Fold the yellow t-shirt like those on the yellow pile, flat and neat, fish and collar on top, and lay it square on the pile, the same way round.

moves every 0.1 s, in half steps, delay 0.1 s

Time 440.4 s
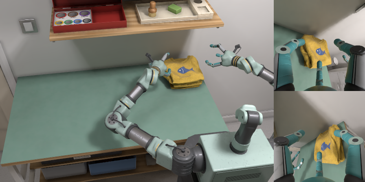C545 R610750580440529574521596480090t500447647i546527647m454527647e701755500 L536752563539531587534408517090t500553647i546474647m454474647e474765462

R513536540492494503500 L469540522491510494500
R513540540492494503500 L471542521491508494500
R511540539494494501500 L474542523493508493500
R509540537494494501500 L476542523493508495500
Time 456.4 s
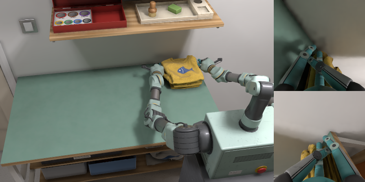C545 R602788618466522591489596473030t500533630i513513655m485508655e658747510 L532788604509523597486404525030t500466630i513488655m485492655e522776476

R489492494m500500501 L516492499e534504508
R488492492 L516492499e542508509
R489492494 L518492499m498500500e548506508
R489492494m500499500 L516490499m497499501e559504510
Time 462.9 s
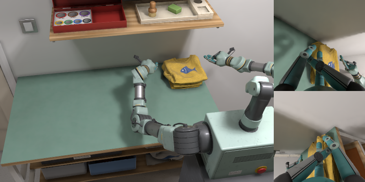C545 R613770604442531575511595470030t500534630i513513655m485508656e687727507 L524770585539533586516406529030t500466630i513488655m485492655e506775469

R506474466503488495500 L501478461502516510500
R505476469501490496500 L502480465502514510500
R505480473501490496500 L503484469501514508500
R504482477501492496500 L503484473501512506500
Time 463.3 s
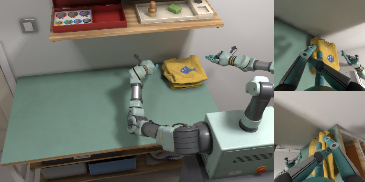C545 R614766599438531572516595472030t500534630i513513655m485508656e692723505 L524767579545535582524407526030t500466630i513488655m485492655e501775466

R501486482 L502488479501508504500
hold
L501496494
hold
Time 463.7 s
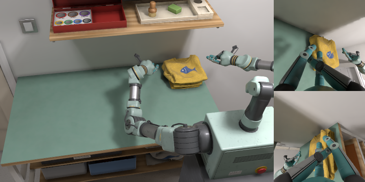C545 R614764596436532570518595473030t500534630i513513655m485508656e694720504 L525765576548536580528407525030t500466630i513488655m485492655e498774464

R502496498
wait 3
R500498498 L498496498
hold
hold
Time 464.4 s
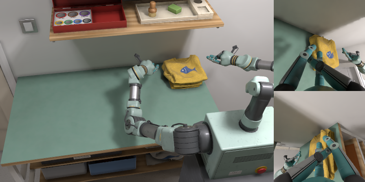C545 R614764596436532570518595473030t500534630i513513655m485508656e694720504 L525765576548536580528407525030t500466630i513488655m485492655e498774464

hold
Lt500501500
Lt500515512i509495502m491495502
L502498498t500546524i528486501m473484501
R500496498 Lt500575524i543479497m460476497
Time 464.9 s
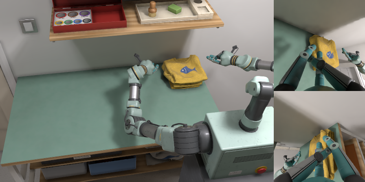C545 R614764596436532570518595473030t500534630i513513655m485508656e694720504 L525765576548536580528407525030t500470633i515487656m483491656e498774464

Lt500594506i547477491m455473491
Lt500576495i534483490m467480490
Lt500543490
Lt500516493i508496496
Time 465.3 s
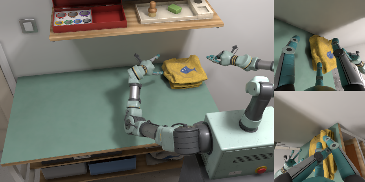C545 R614764596436532570518595473030t500534630i513513655m485508656e694720504 L525765576548536580528407525124t500565654i563463651m437464651e498774464

Lt500507496m497498498
Rt500499501 Lt500505498
Rt500485512i509504502m491505502 Lt500502499
Rt500454524i528514501m473516501
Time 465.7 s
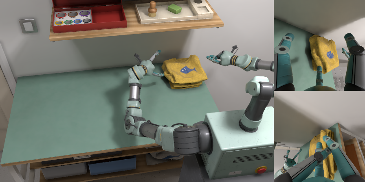C545 R614764596436532570518595473030t500534630i513513655m485508656e694720504 L525765576548536580528407525142t500582647i571459647m430459647e498774464

Rt500425523i543521497m456526495 Lt500499500
Rt500405506i546523491m459525492
Rt500428494i534517490m467519490
Rt500462490
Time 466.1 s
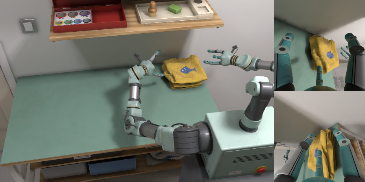C545 R614764596436532570518595473093t500458657i552531654m447530654e694720504 L525765576548536580528407525142t500582647i571459647m429459646e498774464

Rt500486494
hold
Rt500498499m499501499 Lt500498499i499500499m502501499
Lt500501499i490505503m510506503
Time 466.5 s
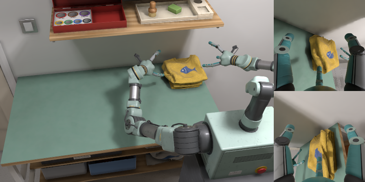C545 R614764596436532570518595473142t500419647i570541647m430540647e694720504 L525765576548536580528407525142t500582647i571459647m429459646e498774464

Lt500500499i484509505m516510505
Lt500498500i484510504m516510504
Li484510503m517509503
Lt500496501i483510502m517509502
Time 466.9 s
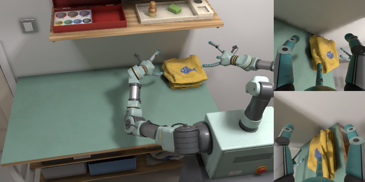C545 R614764596436532570518595473142t500418647i570541647m429541647e694720504 L525765576548536580528407525130t500581646i560465650m441466650e498774464

Lt500496500i485508500m517509500
Lt500494500i489506499m516510499
Lt500491500i493504498m515509498
Li494504498m512507497
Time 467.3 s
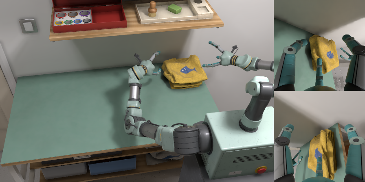C545 R614764596436532570518595473142t500418647i570541647m429541647e694720504 L525765576548536580528407525092t500575646i539477651m464479651e498774464

Li494504498m509505497
Lt500498500i494503498m507504497
Lt500500501i495503497
Lt500500501i496502498
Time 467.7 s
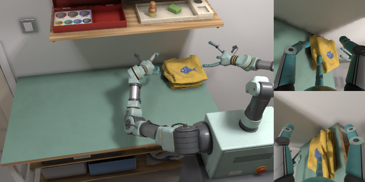C545 R614764596436532570518595473142t500418647i570541647m429541647e694720504 L525765576548536580528407525072t500568646i532482649m476486648e498774464

Rt500502499i500499499m500500499 Lt500501500
Rt500499499i491495503m509495503
Rt500500499i484490505m516491505
Rt500502500i483491505m516491505
Rt500502500i483490503m517490503
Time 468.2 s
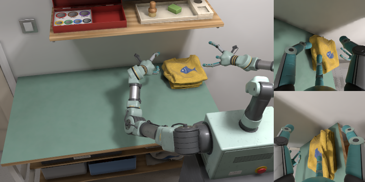C545 R614764596436532570518595473136t500418646i563536649m437536649e694720504 L525765576548536580528407525068t500568647i528484647m478488647e498774464

Rt500503500i484491502m517490502
Rt500504500i487492500m517490501
Rt500506500i490494499m517490499
Rt500509501i493496499m514492499
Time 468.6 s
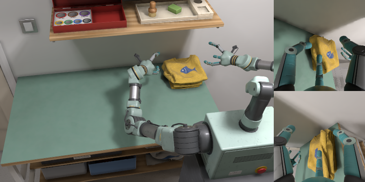C545 R614764596436532570518595473102t500423646i543525652m458524653e694720504 L525765576548536580528407525068t500568647i528484647m479488647e498774464

Rt500508500i494496498m510494498
Ri494497498m507496497
Rt500502500i495497498m505497497
Ri495497497m505497497
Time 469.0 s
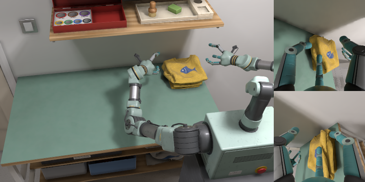C545 R614764596436532570518595473077t500432646i534520650m472516651e694720504 L525765576548536580528407525068t500568647i528484647m479488647e498774464

Rt500499500i495497497m504497497
Rm503498498
R500500498 L499498504
R502504498502502498500 L498500511502498500500
R502510500502504498500 L499502516502496500500
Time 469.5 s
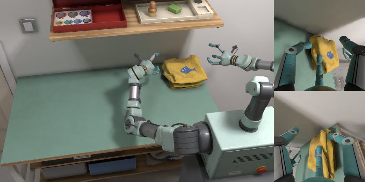C545 R614765596436532570518595473068t500432646i528516647m478512647e694720504 L525766576548536580528407525068t500568647i528484647m479488647e498774465

R502512500502506498500 L499506518502494500500
R502514500502506500500 L498506523500494500500
R502516500504506499500 L496508525500492500500
R500518500504508499500 L497508529502492500500
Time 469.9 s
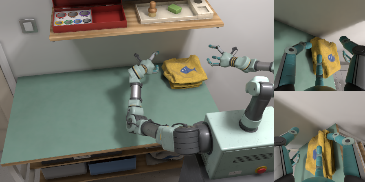C545 R615767597439532573518595474068t500432646i528516647m478512647e693721504 L524767580545535582527407525068t500568647i528484647m479488647e500773466

R500520502504508499500 L497512531502490500500
R500522502504508499500 L495514531502490500500
R500524502504508497500 L497516531502488500500
R500526502504510497500 L497518531502488498500
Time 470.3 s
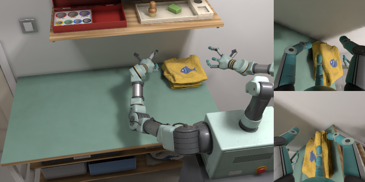C545 R615771598442530576517595475068t500432646i528516647m478512647e692723505 L523770586541534585525407526068t500568647i528484647m479488647e503773469

R500526502504510499500 L497520529504486497500
R500526502504510499500 L497522527504486497500
R498526502504510499500 L498524525504486497500
R496526503504510499500 L500524524504486497500
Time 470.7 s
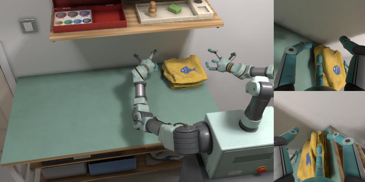C545 R615776599447529580517596476068t500432646i528516647m478512647e690726506 L523774592535532588522406526068t500568647i528484647m479488647e508773472

R496528501506512499500 L500524522504486497500
R496528501506512499500e471520509 L502526520504486497500
R496526501504510499500e471518509 L503526518504486497500
R496514501e477514508 L504518509
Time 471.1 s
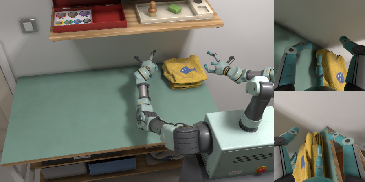C545 R615782600453527584516596477068t500432646i528516647m478512647e687730507 L522778596528530591518405526068t500568647i528484647m479488647e513775473

Re487510504 L503508504502494500500
R500498498502502498500
hold
L499496496
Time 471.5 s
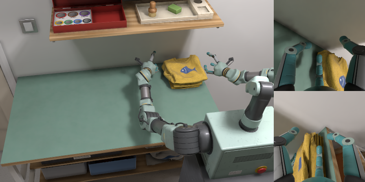C545 R615783600455527585516596478068t500432646i528516647m478512647e685731507 L523780598525529592516405525068t500568647i528484647m479488647e516776474

hold
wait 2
R496506499500502502500 L503506504500494498500
R494516499501506504500 L506518509502488498500
R492524501502508502500 L512528512503486495500
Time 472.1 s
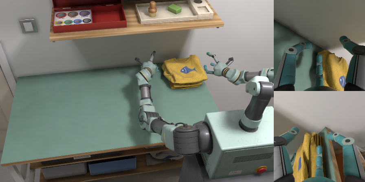C545 R614783600455527585516596478068t500432646i528516647m478512647e684731507 L522781598524529593516405526068t500568647i528484647m479488647e516776474

R492522501502510502500 L512530512504486497500
R492520501504508499500 L512528510504486497500
R492518499504508499500 L514528508504488497500e544508508
R494516499504508499500 L511526506506488497500
